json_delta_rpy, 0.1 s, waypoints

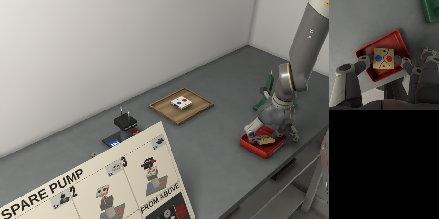R 277 -343 34, 13 -20 -97, -85 -53 0, 54, tips 0 -40 176, 30 100 173, 0 37 178, -30 107 171. Base. Camera 346 670 803, 22 -79 -57, -96 -29 3

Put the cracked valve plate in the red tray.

{"arm": {"position": {"x": -0.1, "y": 0.2, "z": 1.1}, "grip": 0.37, "thumb": {"thumb_x": 0.0, "thumb_y": -2.0, "thumb_z": 0.0}, "index": {"index_x": 0.0, "index_y": -0.4, "index_z": 0.2}, "middle": {"middle_x": 0.0, "middle_y": 2.0, "middle_z": 0.0}, "ring": {"ring_x": 0.0, "ring_y": -0.1, "ring_z": 0.1}}, "base": {"forward": 1.0, "left": 0.0, "turn_left": 0.0}}
